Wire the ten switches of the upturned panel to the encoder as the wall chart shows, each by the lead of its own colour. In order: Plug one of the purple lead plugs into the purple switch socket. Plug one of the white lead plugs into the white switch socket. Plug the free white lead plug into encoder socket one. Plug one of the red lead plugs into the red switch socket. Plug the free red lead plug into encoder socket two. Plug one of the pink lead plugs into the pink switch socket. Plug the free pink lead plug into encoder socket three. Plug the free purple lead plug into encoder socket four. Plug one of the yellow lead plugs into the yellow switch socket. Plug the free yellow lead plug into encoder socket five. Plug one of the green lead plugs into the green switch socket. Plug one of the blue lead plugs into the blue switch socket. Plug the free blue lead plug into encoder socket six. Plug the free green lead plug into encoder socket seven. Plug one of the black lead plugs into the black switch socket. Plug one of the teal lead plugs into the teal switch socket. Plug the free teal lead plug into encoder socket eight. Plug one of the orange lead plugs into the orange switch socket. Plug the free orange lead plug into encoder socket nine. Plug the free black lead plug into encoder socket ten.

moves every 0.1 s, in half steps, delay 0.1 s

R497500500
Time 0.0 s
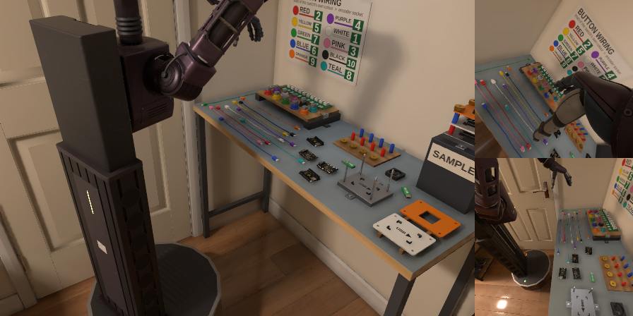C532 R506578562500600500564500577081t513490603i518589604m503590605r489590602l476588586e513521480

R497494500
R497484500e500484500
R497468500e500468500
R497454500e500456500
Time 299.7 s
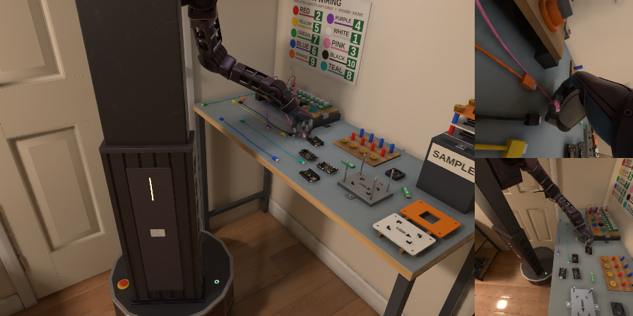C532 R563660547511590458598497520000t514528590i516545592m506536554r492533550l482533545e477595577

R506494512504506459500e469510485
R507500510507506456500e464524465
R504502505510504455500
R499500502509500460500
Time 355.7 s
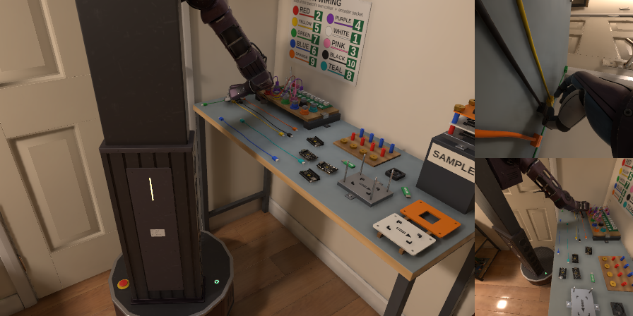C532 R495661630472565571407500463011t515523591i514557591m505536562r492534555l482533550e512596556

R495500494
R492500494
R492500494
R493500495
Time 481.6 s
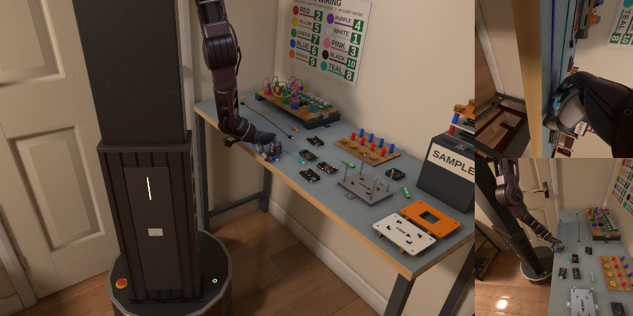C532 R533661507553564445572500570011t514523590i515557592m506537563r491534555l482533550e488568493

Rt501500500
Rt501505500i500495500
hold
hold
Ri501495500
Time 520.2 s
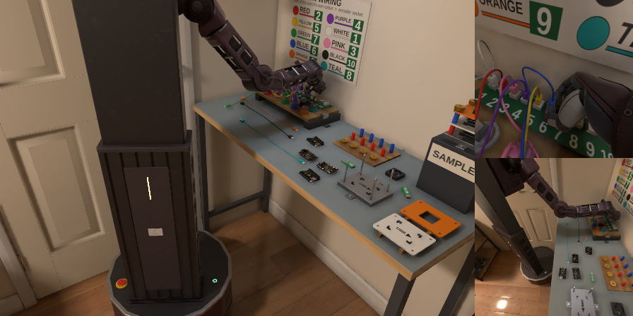C532 R578645617475587542583497556003t515527590i515548592m505538553r491537546l482535543e517604545

R498512499515502510500
R497512498518510513500
R497512498514514508500
R494510501503510502500
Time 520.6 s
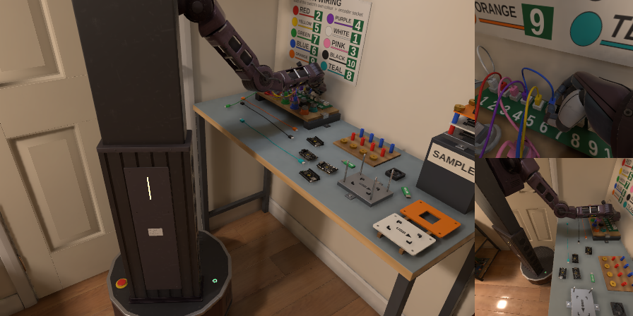C532 R578645617472582550585497553003t515527590i515548591m505538553r491537546l482535543e517604545

R496510502494502498500
R495510504492498497500
hold
hold
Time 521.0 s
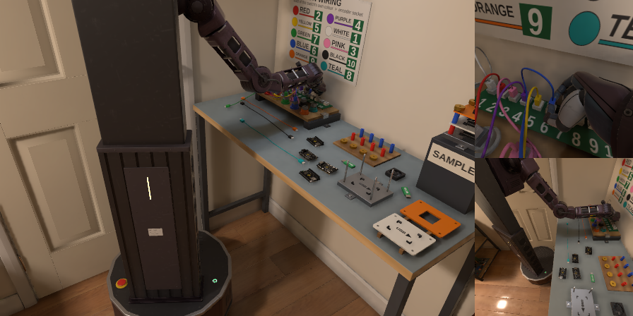C532 R578645617474582550586497551003t515527590i515548591m505538553r491537546l482535543e516605545

R496510502498496499500t502522487i505481486
R496510502498494499500t502525484i505478483
R495510504492490494500t503526483i506478482
R494510505484488491500
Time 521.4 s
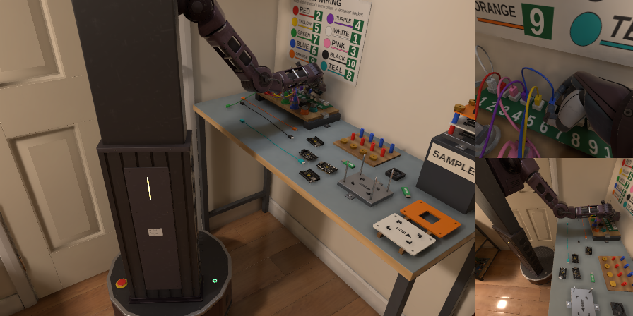C532 R578645617473583549585496553003t515527590i515548591m505538553r491537546l482535543e516605545

R494510505484488491500i505477482
R495512504489490495500
R496512502503494502500
R497510500515500510500
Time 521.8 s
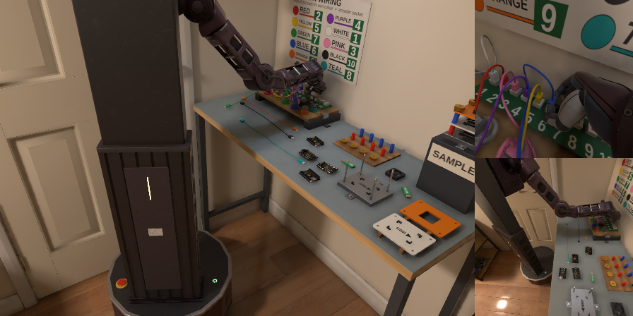C532 R578646617474588540580496559003t516527591i516548592m505538553r491537546l482535543e518603545

R497510500518510513500
R496510499515514510500
R494508501503510502500
R495508504494502498500
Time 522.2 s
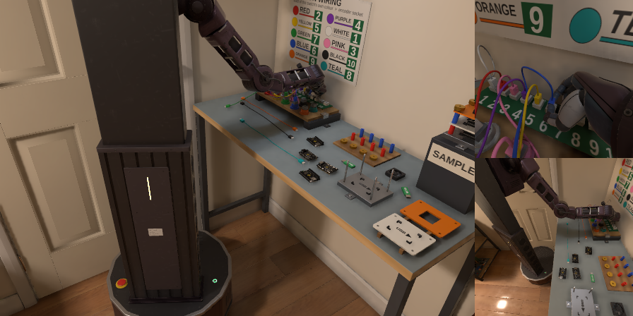C532 R578646617471581551584496554003t515527591i516548592m505538553r491537546l482535543e517604545

R495508504492498497500
hold
hold
R496504502t501520487i503481487
R497500500t500508496i501493496
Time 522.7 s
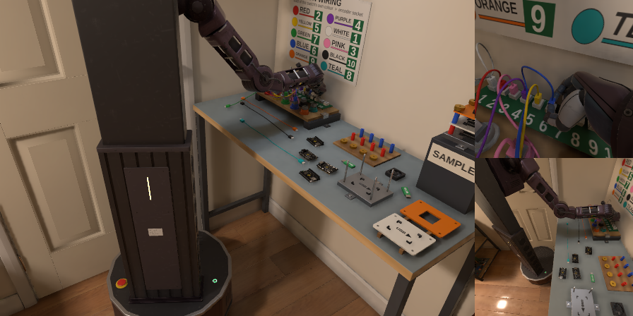C532 R578646617473583548584496554003t515527591i516548592m505538553r491537546l482535543e517604545

R498500499500500500500t500499500i500501500
Rt500497500i500503500
Rt500496500i500504500
R500500500
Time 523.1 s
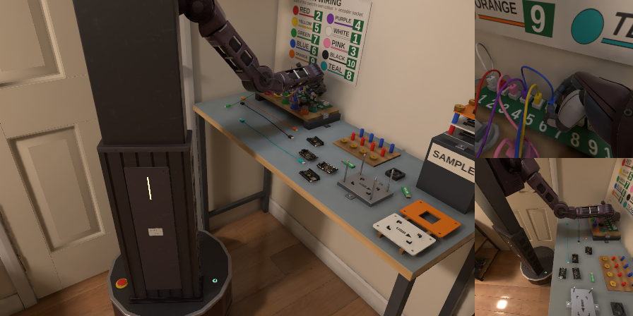C532 R578646617473583548584496554005t516526591i516549592m505538553r491537546l482535543e517605544

R503494495t500499500i499503500m500500501r500499501l500500501
R506488487t499500500i499503500m500499505r501497503
R513480475t499501500m500498506r501497505l501498504
R516474470m500499506r500499506l501497504
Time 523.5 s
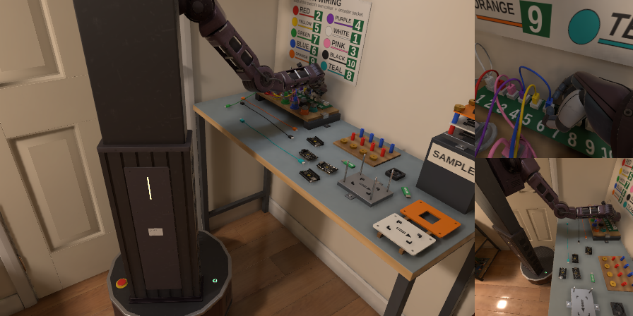C532 R579645616473583548584496554009t515523591i515553592m505537554r491535548l481535543e517604543

R513480478m500500505r500500505l501498505
hold
Rr500500502l500500502
Rm500500501l500500501
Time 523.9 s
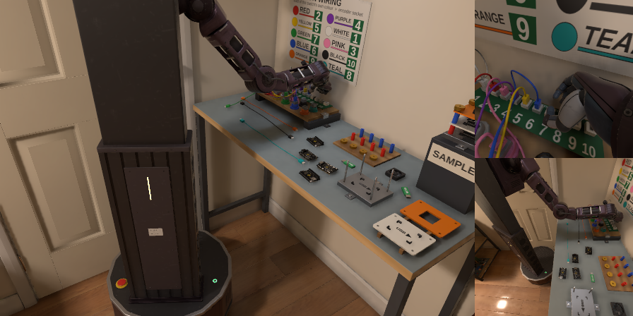C532 R582642611473583548584496554009t515524591i515554592m505536561r492534554l482533548e519604541

Rr500500501l500500501
R498496499m500500501
R498486499i499501500e500486503
R497470500e500470503
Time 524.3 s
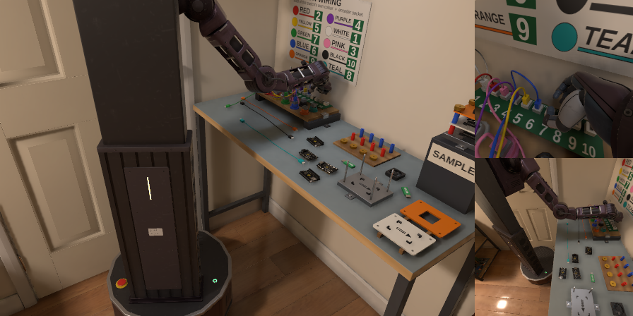C532 R582642611473583548584496554009t515524591i515554592m505536562r492534555l482533550e519604540

R497454500e502456501
R497444500e503454500
R500444500e503454500
R499450502e503456500
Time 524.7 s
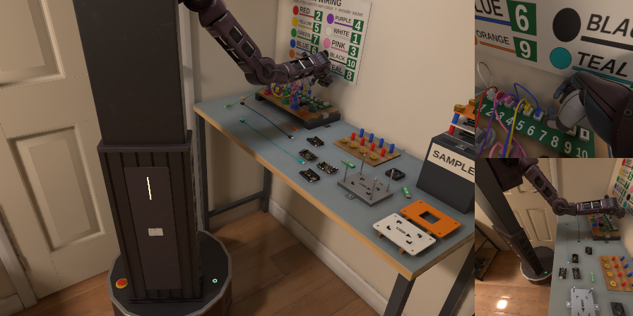C532 R582633611472583548584497554008t515524591i515554592m505536562r492534555l482533550e519597540

R502454501i500502500e503456502
R502458501i500503500e503454502
R502456501e503452502
R500452503i499504500e503452502
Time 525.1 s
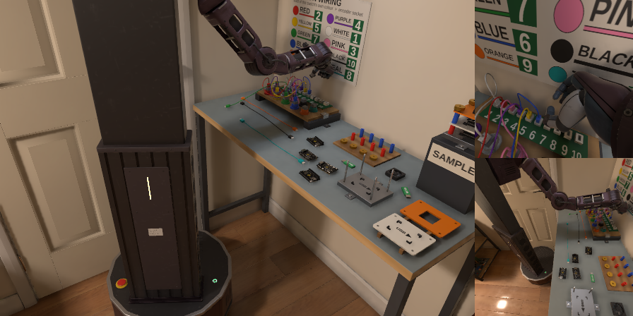C532 R582624611472583548584496554007t515524591i515552591m505536562r492534555l482533550e519588540

R500454503i499505500e503454502
R500454503e503454502
R503458502i499505501e505454503
R503466502i499505501e503454507
